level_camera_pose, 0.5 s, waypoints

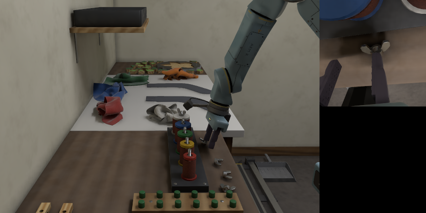R 154 415 928, -27 96 -2, -8 0 100, 48. Base. Camera 444, 0 32 95, 100 0 0
R538604482473596498492500600048 B500500500

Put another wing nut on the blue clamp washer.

R543605482474597497492501600048
